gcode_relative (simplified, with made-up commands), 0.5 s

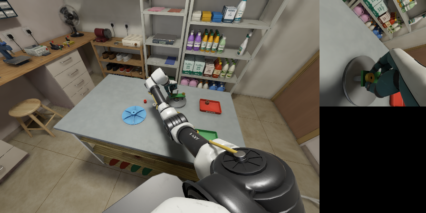R 567 -474 919, -25 -15 -96, 51 -86 0, 8, tips 14 30 125, 15 62 125, 7 44 66, -10 40 58, -21 40 53. Base. Head -33 45. Camera 75 -48 1460, 57 -38 -73, -54 -84 2

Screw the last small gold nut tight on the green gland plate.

G91 G1 X-1.3 Y-0.5 Z-0.4 A6.0 B-11.8 C-37.4 S0.0
M100 (middle) 0.0 0.0 -1.5
M100 (ring) -0.9 0.7 -0.3
